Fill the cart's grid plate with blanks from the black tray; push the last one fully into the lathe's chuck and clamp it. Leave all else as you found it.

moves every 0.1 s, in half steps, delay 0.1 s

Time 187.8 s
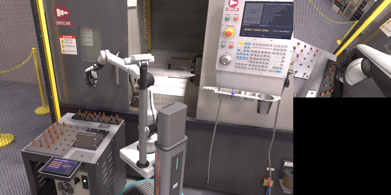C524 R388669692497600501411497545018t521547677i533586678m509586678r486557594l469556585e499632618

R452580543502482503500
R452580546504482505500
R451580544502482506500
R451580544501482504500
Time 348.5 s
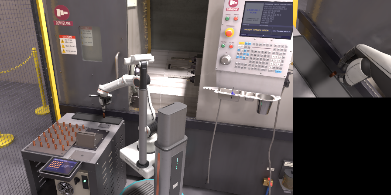C524 R405733714499600509487491599018t521547676i534586678m509586678r486558594l470555584e493632621

R495534496
R496538498
R499536498501500502500
R500530497t500502500i500498500m500497500
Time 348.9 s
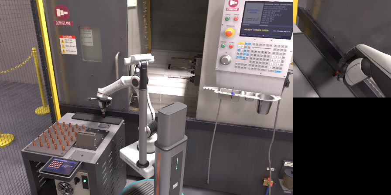C524 R404741713499599510488490599018t521547676i534586678m509586678r486558594l470555584e490633623

R502516499t500504500i500495500m500495500
Rt500504500m500495500
R503500500t500504500i500495500m500495500
Rt500504500i500495500m500495500
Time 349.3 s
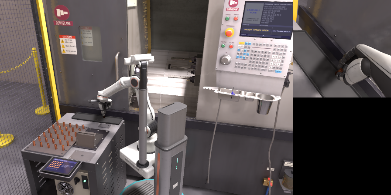C524 R404744713499599510488490599010t522550676i534581678m509581678r486558594l470555584e488634624

Rt500499500i500495500m500499500
Rt500502499i499499499m500498499
Rt500509497i499498498m500496497r500500498l500501498
R502498499t501512496i499497498m500495497r500500496l501501496
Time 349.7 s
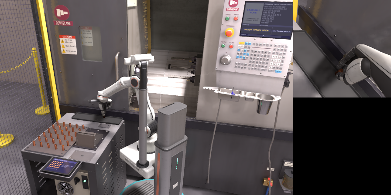C524 R404744713499599510488490599008t522550677i534579678m509579678r486558594l470555584e488634624

R502482499t501511497i499496499r500500496
R503464500r500500496l501501496
R511448502497502500500i499495499m499494498r500500496l501501497
R525442504494506499500t501510497i499495498r500500496l501501497
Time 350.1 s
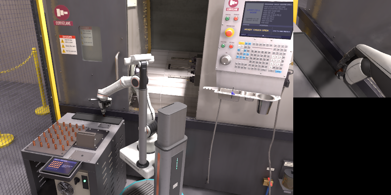C524 R404740713499599510488490599006t522552676i534579678m509579678r486558588l470557579e490633623

R554444505487510500500t501512496i499494497m499493497r500501496l500501497
R582450503480514500500t501514496r500501496l500501497
R596460495474516505500i498494498r499501496l500501497
R602464486470518507500r499501496l500501497
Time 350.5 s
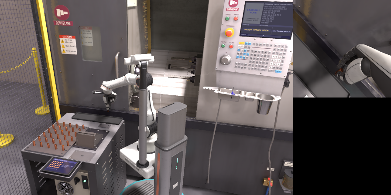C524 R417729713499600500496500600004t522553676i534578677m508579678r486558584l470558575e498632618

R600464477470518510500t500512496m500493497
R591462472471516514500
R590452470476514521500r500502498l500501499
R588444474481516522500
